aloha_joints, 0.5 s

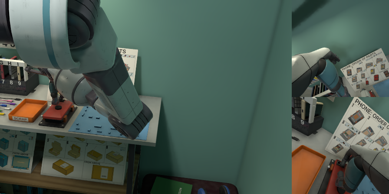R joints 43 19 -53 98 6 -87 63, 665 1 44, -3 0 -100, 98 -19 -3, 9, tips 24 37 133, 26 79 135, 9 55 93. L joints 88 23 -55 101 47 -105 58, 726 -4 509, 0 0 -100, -100 0 0, 119, tips 22 14 152, 30 -130 154, 6 -130 154. Torso joints 552. Camera -634 -375 707, 91 -1 -42, 2 -100 7
[1.543, 0.400, -0.965, 1.762, 0.824, -1.832, 1.012, 1.00, 0.022, 0.014, 0.152, 0.030, -0.130, 0.154, 0.006, -0.130, 0.154, 0.750, 0.336, -0.930, 1.716, 0.100, -1.514, 1.098, 0.08, 0.024, 0.037, 0.133, 0.026, 0.079, 0.135, 0.009, 0.055, 0.093, 0.552]

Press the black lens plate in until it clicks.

[1.544, 0.400, -0.965, 1.758, 0.824, -1.829, 1.010, 1.00, 0.022, 0.014, 0.152, 0.030, -0.130, 0.154, 0.006, -0.130, 0.154, 0.749, 0.338, -0.944, 1.695, 0.099, -1.490, 1.110, 0.08, 0.024, 0.038, 0.133, 0.025, 0.080, 0.135, 0.009, 0.054, 0.093, 0.552]
